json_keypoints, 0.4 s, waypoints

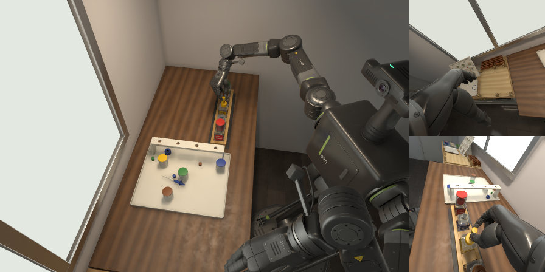R 237 -613 168, -15 31 -94, 88 47 1, 3, tips 15 34 124, 16 60 125, 6 45 63, -10 43 56, -22 42 51. L 478 234 561, 0 0 -100, -100 0 0, 96, tips 15 12 123, 21 -106 124, 4 -106 125, -13 -107 122, -28 -104 102. Base. Camera 618 339 1154, -17 -59 -79, -96 28 0
{"right": {"points": [255.2, -649.7, 280.6, 227.1, -618.2, 167.7, 247.5, -607.5, 168.0], "thumb": [15.3, 34.4, 124.2], "index": [16.0, 60.0, 125.0], "middle": [6.4, 44.8, 63.1], "ring": [-9.8, 42.7, 55.8], "little": [-22.1, 41.5, 50.8]}, "left": {"points": [478.1, 233.4, 680.5, 419.8, 234.0, 560.7, 535.8, 233.9, 560.3], "thumb": [15.0, 12.0, 123.1], "index": [21.1, -105.7, 124.2], "middle": [4.0, -106.2, 125.3], "ring": [-12.5, -106.9, 121.5], "little": [-28.1, -104.4, 102.2]}, "base": [0.0, 0.0, 0.000]}

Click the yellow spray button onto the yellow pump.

{"right": {"points": [251.7, -653.0, 279.9, 223.1, -621.2, 167.4, 240.5, -611.4, 167.5], "thumb": [18.3, 47.4, 120.1], "index": [17.6, 48.6, 121.2], "ring": [-9.9, 42.9, 55.7], "little": [-21.8, 41.6, 50.7]}, "left": {"points": [478.1, 234.0, 680.5, 420.0, 234.0, 560.5, 536.0, 234.0, 560.4]}, "base": [0.3, 0.0, 0.000]}
